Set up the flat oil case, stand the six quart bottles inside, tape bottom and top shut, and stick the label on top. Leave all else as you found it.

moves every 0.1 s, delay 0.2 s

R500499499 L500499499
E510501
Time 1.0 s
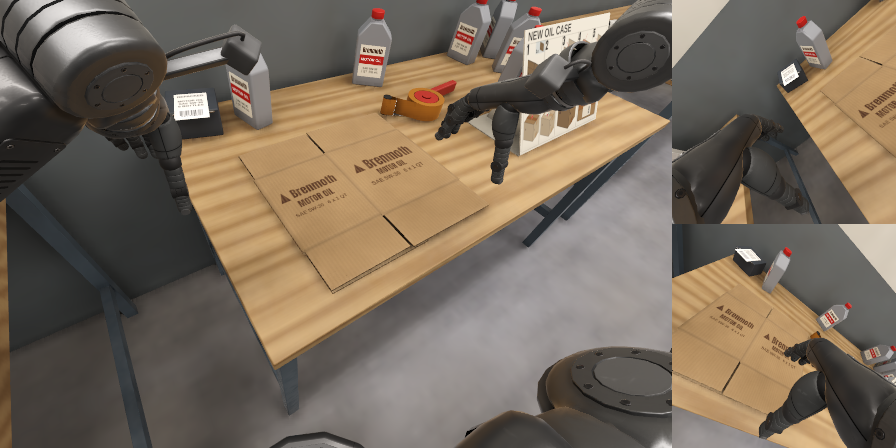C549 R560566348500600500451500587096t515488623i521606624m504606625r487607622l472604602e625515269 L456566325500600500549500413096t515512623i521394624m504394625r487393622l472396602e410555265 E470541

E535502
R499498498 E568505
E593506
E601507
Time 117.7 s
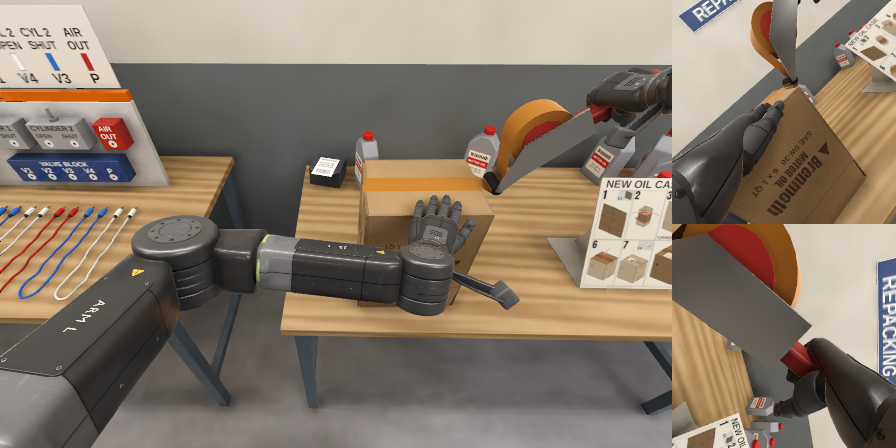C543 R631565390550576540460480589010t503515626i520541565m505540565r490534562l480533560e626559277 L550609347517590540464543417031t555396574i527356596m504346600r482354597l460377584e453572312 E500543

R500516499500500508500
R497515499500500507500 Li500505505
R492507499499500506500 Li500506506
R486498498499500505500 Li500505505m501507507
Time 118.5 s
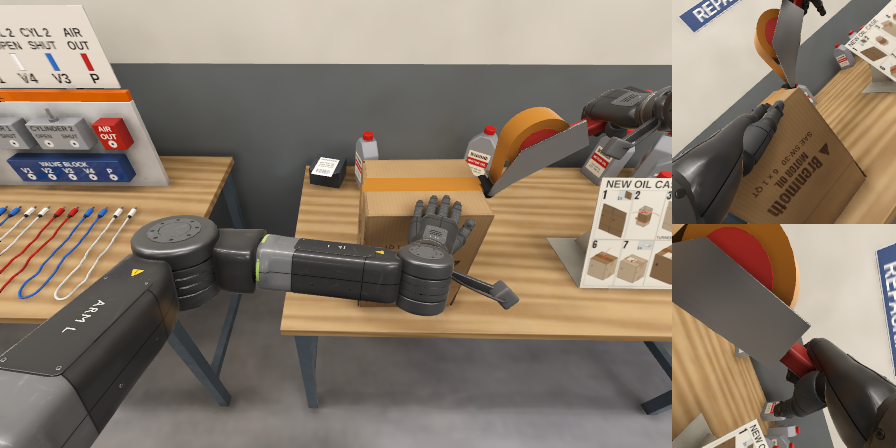C543 R630572389541582540462475589011t503515626i520541565m505540565r490534562l480533560e626562276 L550609347517590540464543417030t555396574i527356596m504346601r482355597l460377585e453572312 E500543

Li501505505r502505506
Li502505505
Lm503507507
Lr502504505
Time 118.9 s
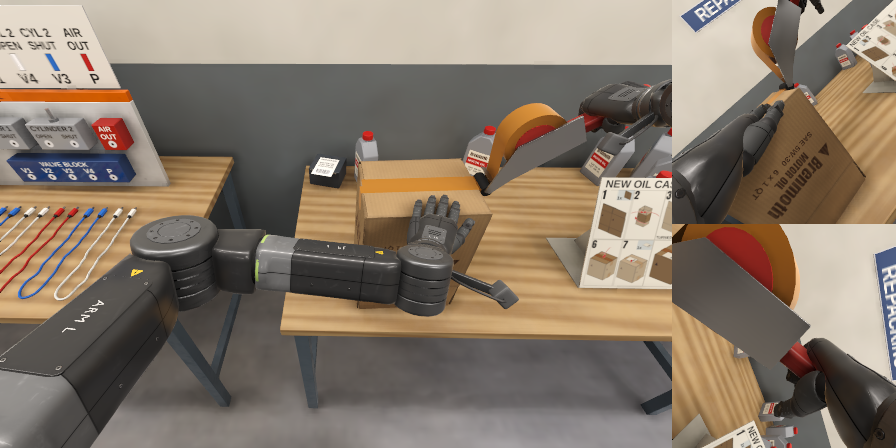C543 R628570389542582540462475589010t503515626i520541565m505540565r490534562l480533560e626561276 L550609347517590540465544417030t555396574i526357597m503346602r482356597l460377585e452573312 E500543

R493499500 Lm503507507
R491499501
R489504501 Li501505506r501503504
R488510501 Lm504506507
R489518501 Li502505505r501504504
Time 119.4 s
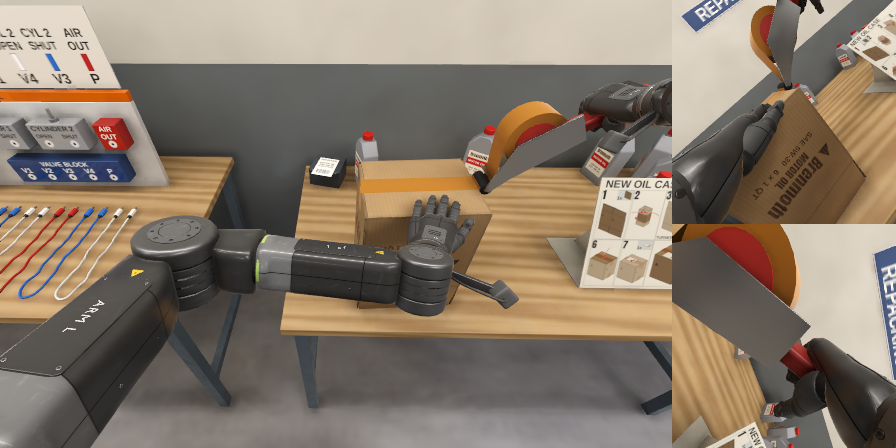C543 R628570389541582540462475589010t503515626i520541565m505540565r490534562l480533560e626561277 L550609347517590540465544417030t555396574i527357597m504347602r482355598l460377585e452573312 E500543

R491525501
R493527501 Lm503506506
R492526501 Lm503506506r502504503
R488517501499500492500 Li503505505r503504503
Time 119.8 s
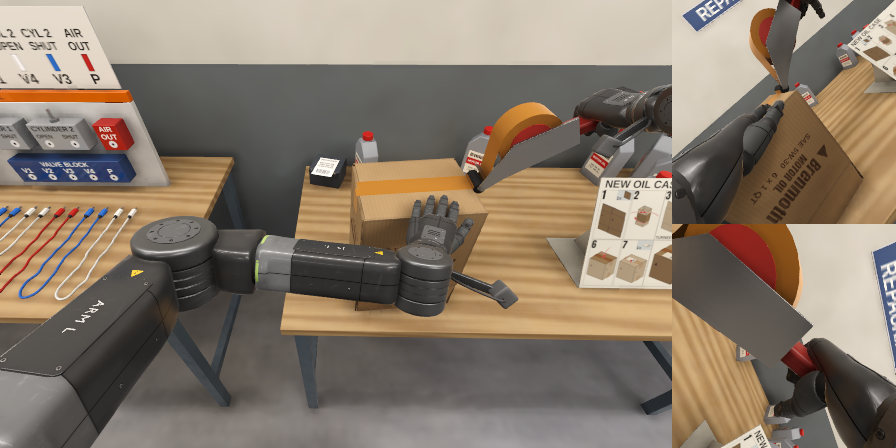C543 R626573390537583541464473589010t503515626i520541565m505540564r490534562l480533561e626563276 L550609347517590540465544417029t555396574i526357597m505347602r481355598l460377585e452573312 E500543

R480508502499499486500
R472498503499499480500i501502498m500501499r501504496 Lr503505505
R469492502499499475500i501503497m500502499 Lr502504504
R466490502499500473500m501503499r501504496 Li503504505
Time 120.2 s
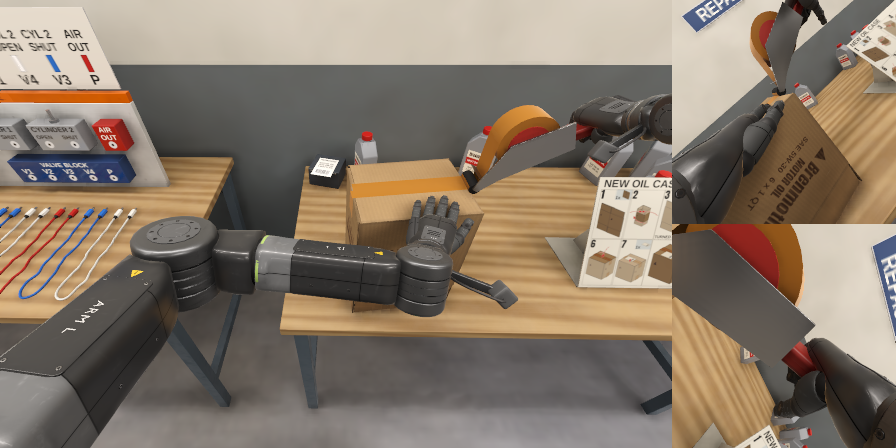C543 R624576390535585541465472589010t503515626i520541565m505540564r490534562l480533561e625564276 L550609347517590540465544417029t555396574i526357597m505347602r483356598l460377585e452573313 E500543

R469490502499500472500m501503497r501503495 Lr502504504
R476495503499500474500i500503495m501502496r500502493 Li502504504m502505505
R486501503499499476500i500502494m500502494r499502492 Li501504504
R503508503499499480500e501500499 Lm501505505r502503504
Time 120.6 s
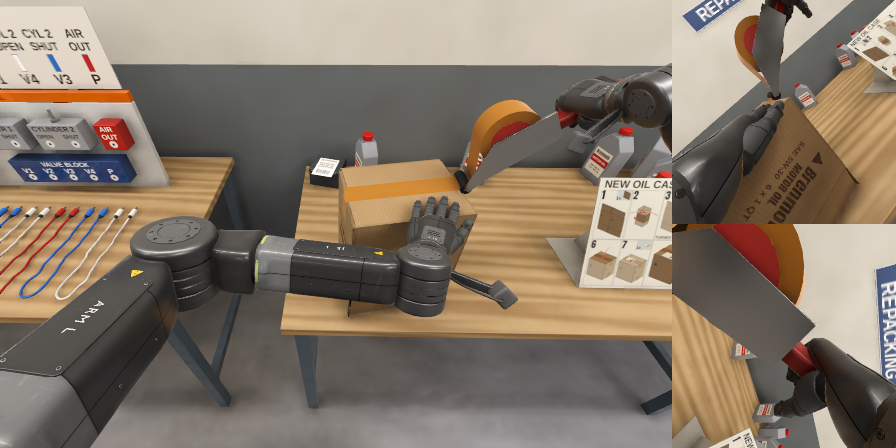C543 R617566390550577540461478589011t503515626i521542565m506541566r491535563l480534561e623562281 L550609347517590540465544417029t555396574i528357598m505347603r483357598l460377585e452573313 E500543

R520513503499499483500e506500492 Li501503503
R532515503499500485500i500501498m499500498r499503495e508501488
R537498501i500502496e508496489 L500506500r501504505
R531488498501500495500m499500496 L499499497r500504505
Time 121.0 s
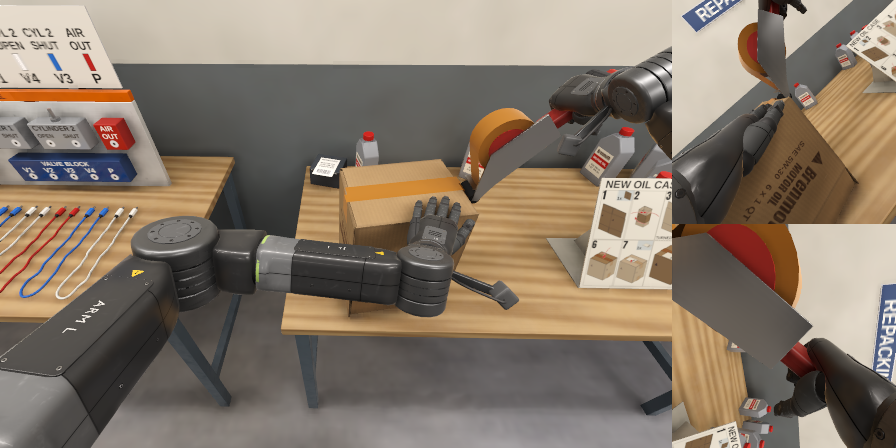C543 R618566390561569539457487589010t503515626i520541565m506541565r491535562l480534561e624560281 L550609347517590540465544417030t555396574i528357597m505347602r483356598l460377585e453573312 E500543

R524475497500500496500i501502495m499500495r499502494 L496490496i500504505r500503504
R514458498500500496500i501502494m500501494r499502493 L493476496e496482505
R507448498500500496500i501501493m501502493r499502492 L491465497i500502502m500504504
R502450498500500497500 L491463497i499498498m499498499r499498498
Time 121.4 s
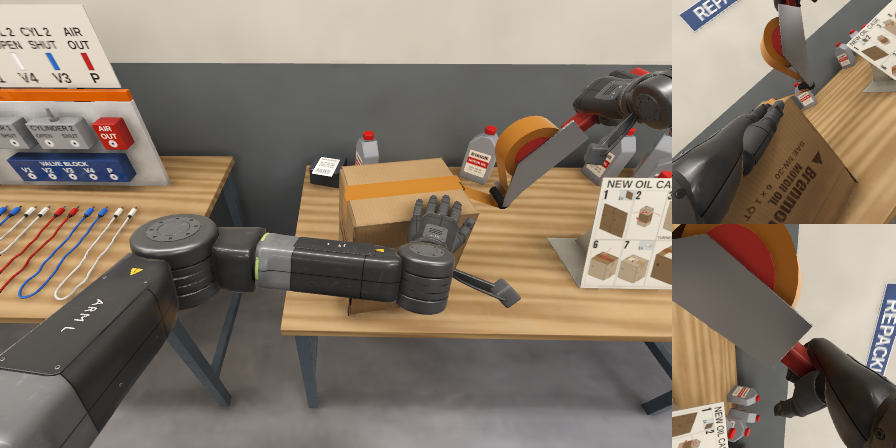C543 R631563390568561540456491589010t503515626i520541566m505540565r490535562l480534561e625558278 L550608346517591539464542417028t555396574i528358599m505348604r483357599l460377585e452572312 E500543

R501459497500500498500 L493470497i499497496m499495495r499497497
R499476498i500502498m500501499r500503496 L496482497i499497496
Ri500503497 Lm499500499r500499498
Rm500502498 Li500499499m499501500
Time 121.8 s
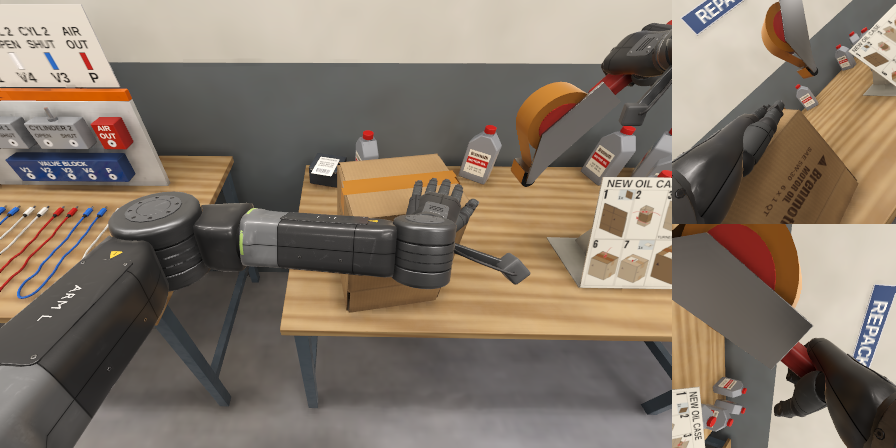C543 R633546389572557540455493589010t503515626i521541565m506540565r490535562l480534561e623552281 L547596345516592536463540416028t555396574i527358599m505348604r482356599l460377585e450564313 E500543

Ri499503495r500503494 Lm500497496r500500499
R498498498i499502494m500502495r500502493 Lr500501500
Ri499502493m500502494r499502492 Lr500501500
Lm500496495r500497496
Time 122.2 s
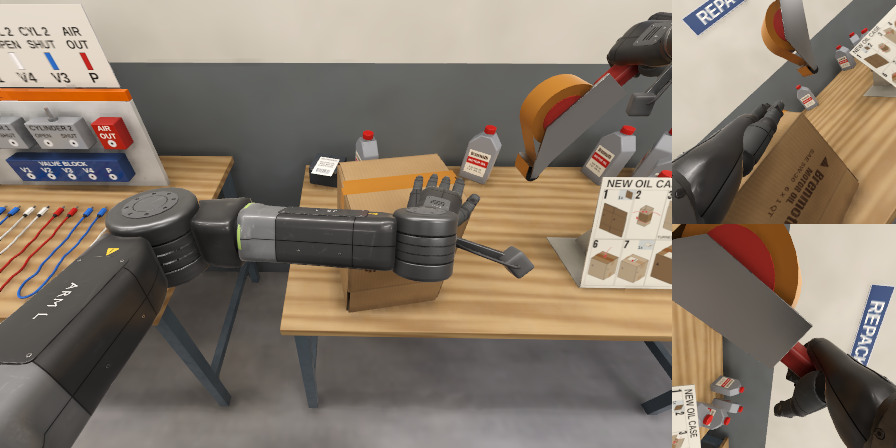C543 R634544389572557540455493589011t503515626i520542566m505540566r491535563l480534561e623551281 L547594345516592536463539416027t555396574i527357597m504352608r483357601l460377585e450563314 E500543

R497497498 L498499499
R496497498i502501497m500500498r500503496 L498499499
Ri503502496
Ri503502496m500501497r500503495 L498498499
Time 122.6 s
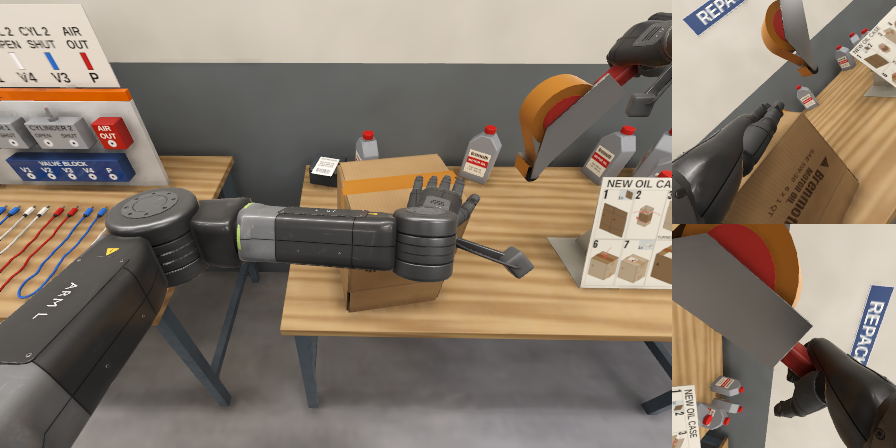C543 R634544389572557540455493589010t503515626i519541565m505540565r490535562l480534561e623551281 L547594345516592536463540416028t555396574i527357597m505350607r483359603l460377585e450563314 E500543

Ri502502494m500501495r499502494
Ri501502494m500502494r499502493
Ri499502493r499502492 Lm500495494r499496496
Lt510505502i499501502
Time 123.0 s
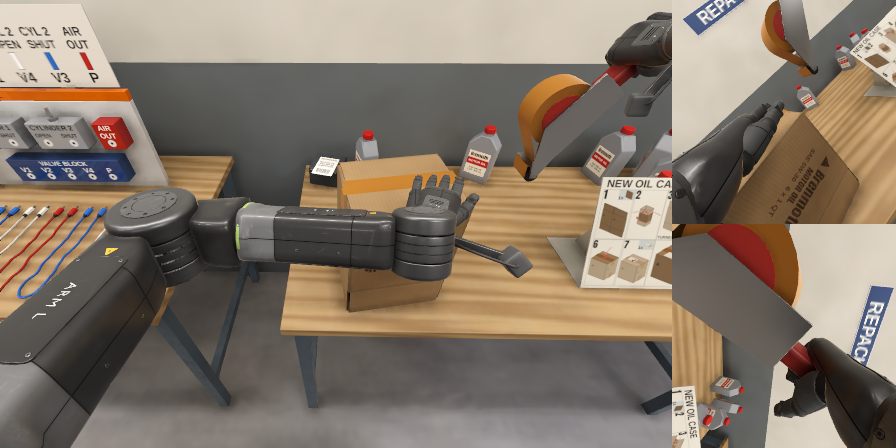C543 R633544389572557540455493589010t503515626i522541565m505540565r490535562l480534561e623551281 L547594345516592536463539416028t555396574i527357597m505350606r483359602l460377585e450563314 E500543

Lt528529514i498505505m500502501r500499498
Lt526563530i496509507m500516508r502505503l503500501
Lt496592539i496511508m499518504r504507504l506498500
Lt451601525i497506504m499516499r504511504l508500501
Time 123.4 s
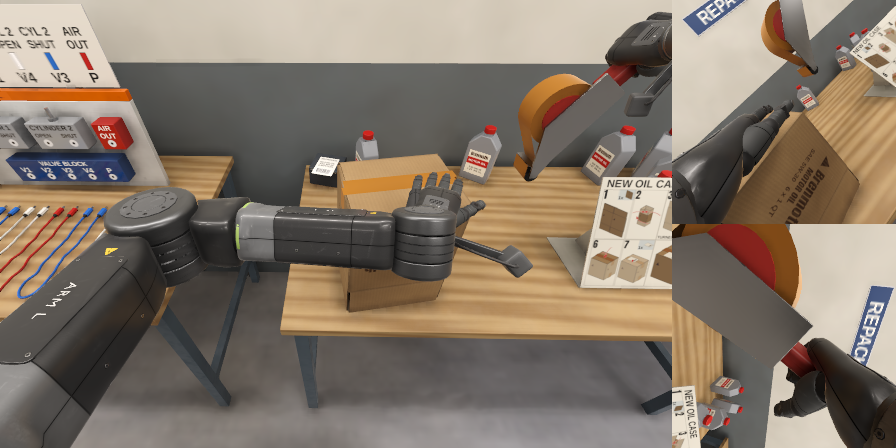C543 R633544389572557540455493589010t503515626i521541565m505540565r490535562l480534561e623551281 L547594345516592536463540416042t575412582i525360601m505351607r483356599l460377585e450563314 E500543

Lt438577505i498505502m500504495r503508502l506499499
Lt452544491m500502498
hold
Lt491508493l501498498
